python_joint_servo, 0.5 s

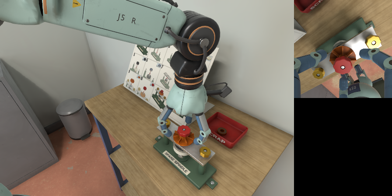R joints 25 14 88 5 68 128, 442 -200 133, -1 1 -100, -90 -43 0, 69, tips 0 -42 146, 38 20 146, -36 22 147. Torso joints 173. Base. Camera 183 -404 486, 47 65 -59, 77 -63 -9
arm.servo_j([0.440, 0.252, 1.543, 0.093, 1.185, 2.230])
arm.gripper.move(0.069)
arm.move_thumb(0.000, -0.042, 0.146)
arm.move_index(0.038, 0.020, 0.146)
arm.move_middle(-0.036, 0.022, 0.147)
torso.move(0.173)
base.move(0.000, 0.000, 0.000)

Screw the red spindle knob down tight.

arm.servo_j([0.444, 0.224, 1.504, 0.092, 1.252, 2.232])
arm.gripper.move(0.070)
arm.move_thumb(0.000, -0.043, 0.146)
arm.move_index(0.038, 0.022, 0.147)
arm.move_middle(-0.037, 0.022, 0.147)
